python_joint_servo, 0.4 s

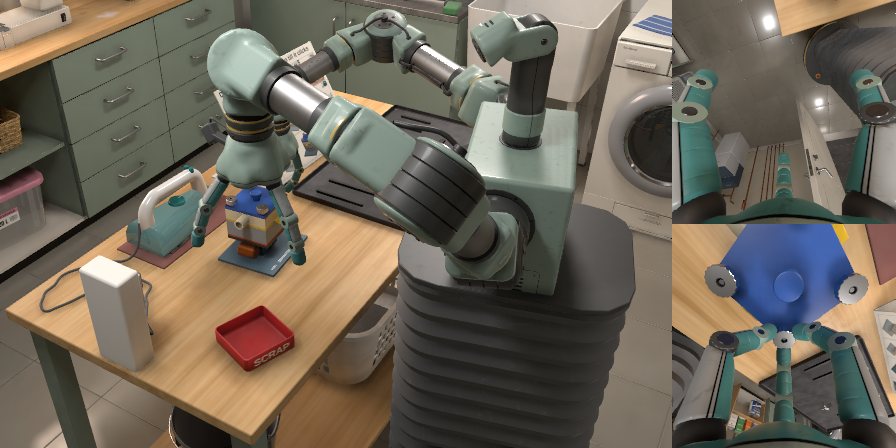R joints 107 36 -118 91 -102 87 -74, 541 -225 159, 0 -1 -100, 16 -99 1, 20, tips 0 -18 146, 15 10 146, -15 8 146. L joints -7 133 32 101 -85 122 -102, 347 356 476, 0 0 -100, 0 -100 0, 142, tips 0 82 147, 71 -41 147, -71 -41 147. Torso joints 433. Base. Camera 12 1121 1060, 23 -79 -57, -96 -28 0
right.servo_j([1.863, 0.630, -2.051, 1.594, -1.778, 1.510, -1.297])
right.gripper.move(0.020)
right.move_thumb(0.000, -0.018, 0.146)
right.move_index(0.015, 0.010, 0.146)
right.move_middle(-0.015, 0.008, 0.146)
left.servo_j([-0.119, 2.318, 0.556, 1.769, -1.490, 2.123, -1.776])
left.gripper.move(0.142)
left.move_thumb(0.000, 0.082, 0.147)
left.move_index(0.071, -0.041, 0.147)
left.move_middle(-0.071, -0.041, 0.147)
torso.move(0.433)
base.move(0.000, 0.000, 0.000)

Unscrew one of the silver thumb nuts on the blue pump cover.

right.servo_j([1.893, 0.620, -2.099, 1.597, -1.735, 1.466, -2.380])
right.gripper.move(0.005)
right.move_thumb(0.000, -0.005, 0.141)
right.move_index(0.002, -0.003, 0.137)
right.move_middle(0.000, 0.001, 0.138)
